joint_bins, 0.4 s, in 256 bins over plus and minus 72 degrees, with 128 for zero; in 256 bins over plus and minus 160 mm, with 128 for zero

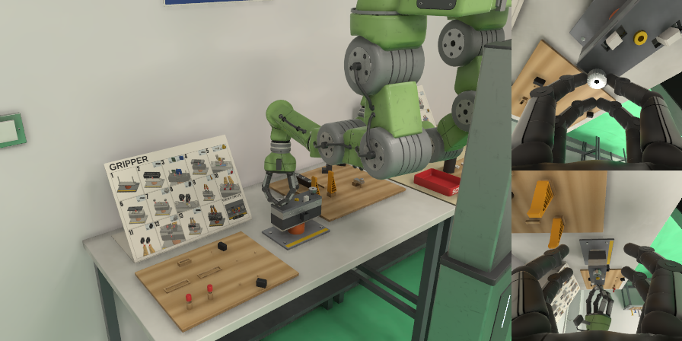R joints 21 -23 53 85 138 162 -72, 416 -206 190, 6 45 -89, -99 13 0, 72, tips 19 -44 146, 18 44 146, -18 44 146, -18 -44 146. L joints -19 -20 86 27 127 129 -170, 444 99 143, -13 16 -98, -79 -61 0, 21, tips 19 18 146, 18 -19 146, -18 -7 143, -18 7 142. Torso joints 818. Base. Camera -383 977 762, 67 -63 -40, -69 -72 -2

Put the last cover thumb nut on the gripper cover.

128 128 128 128 128 128 128 146 128 128 128 128 128 128 128 128 128 128 128 128 129 130 126 129 128 133 142 54 128 132 129 128 124 129 128 125 128 128 131 129 128 128 128 128
